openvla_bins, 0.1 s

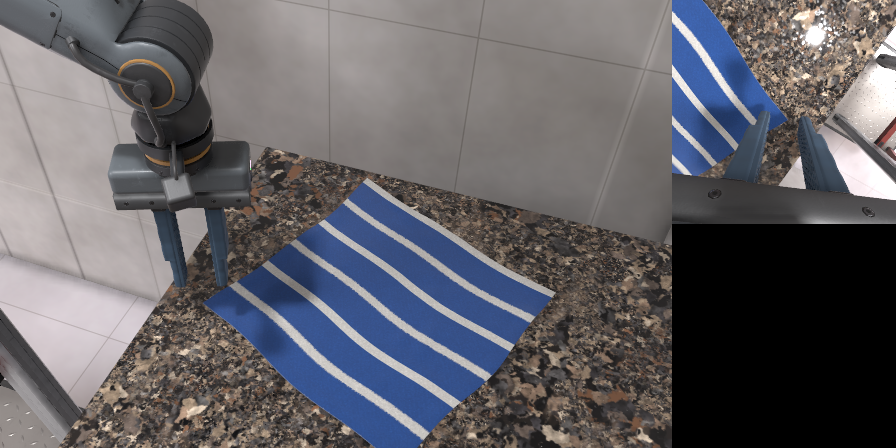R -148 53 810, -1 71 71, -100 3 -4, 33. Camera 1601, 0 -70 -71

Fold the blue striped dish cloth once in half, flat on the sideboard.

128 128 129 128 128 128 66
